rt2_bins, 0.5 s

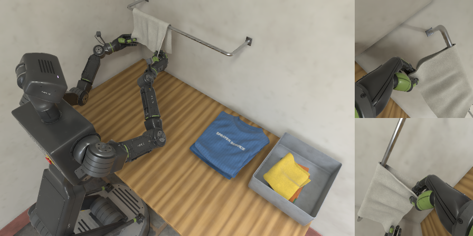R 670 117 1151, 54 84 8, 84 -53 -13, 0, tips 15 42 122, 20 57 124, 3 58 125, -13 54 122, -28 55 110. L 696 330 1133, 54 -83 13, -84 -54 4, 0, tips 16 -43 123, 22 -57 125, 5 -56 125, -13 -52 121, -28 -53 109. Base. Camera -101 -703 1924, 48 43 -76, 66 -75 0

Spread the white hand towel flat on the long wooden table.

0 113 119 142 126 139 124 255 128 128 128 128 128 128 128 128 128 128 128 128 128 128 128 102 120 147 128 154 129 255 128 128 128 128 128 128 128 128 128 128 128 128 128 128 128 128 128 128
